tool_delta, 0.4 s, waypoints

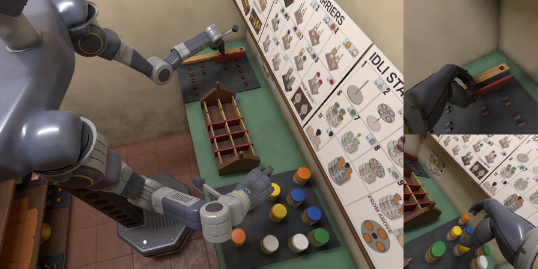R 118 701 253, 27 93 26, 67 -37 64, 71, tips 15 4 125, 23 90 126, 6 90 125, -10 40 66, -21 39 60. L 56 863 1043, 28 96 5, 21 -1 -98, 20, tips 15 -29 124, 24 -64 126, 6 -64 125, -10 -40 66, -21 -39 59. Base. Camera 944, -5 85 52, 100 6 0

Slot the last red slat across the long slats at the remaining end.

R500500500500500500501t500499500i500500500m500500500r499500500l500500500 L497503522501501499493t500496500i500505500m500503500r500500501l500500500 B500500500
